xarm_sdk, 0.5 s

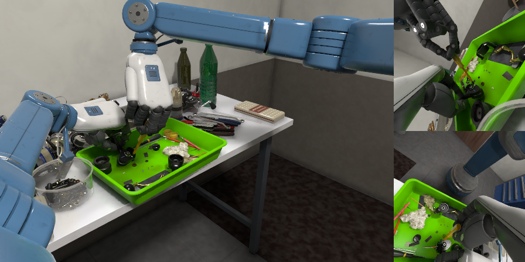R 840 -194 140, 42 8 -90, -89 22 -40, 0, tips 21 53 176, 33 80 178, 8 65 173, -14 61 80, -31 59 72. L 959 -167 51, 39 -38 -84, 19 93 -32, 0, tips 24 -53 176, 25 -80 177, 9 -64 89, -14 -61 79, -31 -59 73. Camera 205 203 492, 66 -61 -44, -68 -74 0
right.set_servo_cartesian([839.6, -194.3, 140.2, -156.4, 9.6, -99.7])
right.set_gripper_position(0)
right.move_thumb(20.9, 52.6, 176.5)
right.move_index(32.9, 80.2, 178.2)
right.move_middle(8.3, 64.8, 172.9)
right.move_ring(-14.2, 60.8, 79.7)
right.move_little(-31.1, 59.3, 72.3)
left.set_servo_cartesian([959.0, -166.8, 51.1, -158.9, 25.8, 177.7])
left.set_gripper_position(0)
left.move_thumb(23.8, -53.3, 176.2)
left.move_index(25.0, -79.8, 177.4)
left.move_middle(9.4, -64.5, 89.4)
left.move_ring(-14.3, -60.8, 79.4)
left.move_little(-31.2, -59.4, 72.6)

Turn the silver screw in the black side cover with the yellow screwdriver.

right.set_servo_cartesian([839.0, -192.0, 133.9, -152.7, -1.6, -80.8])
right.move_thumb(26.1, 73.9, 169.4)
right.move_index(29.2, 59.8, 170.0)
right.move_middle(8.2, 63.5, 172.3)
right.move_ring(-14.9, 60.4, 79.9)
right.move_little(-30.5, 59.3, 72.3)
left.set_servo_cartesian([957.8, -167.2, 44.0, -159.3, 25.7, 177.5])
left.move_thumb(28.2, -76.5, 168.0)
left.move_index(27.7, -54.3, 166.4)
left.move_ring(-14.8, -60.7, 79.2)
left.move_little(-30.6, -59.3, 72.8)
